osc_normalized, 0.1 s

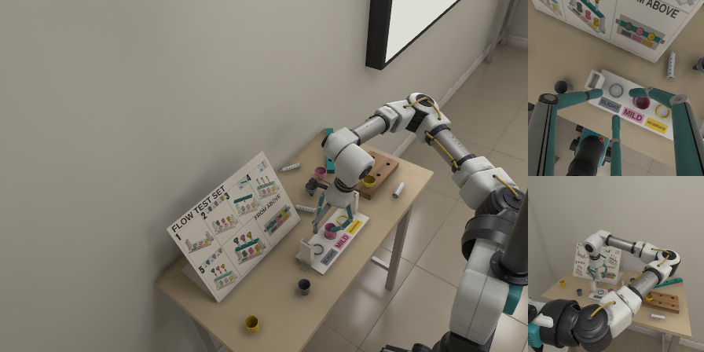R 482 -49 149, 28 9 -96, -19 -97 -15, 52, tips 0 -32 199, 28 16 199, -28 16 199. Base. Camera 107 629 1133, 47 -54 -69, -82 -57 -11

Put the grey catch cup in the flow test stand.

[-0.028, 0.159, -0.019, -0.008, -0.054, 0.068, 0.40, 0.000, 0.000, 0.000, 0.000, 0.000, 0.000, 0.000, 0.000, 0.000, 0.000, 0.000, 0.000]
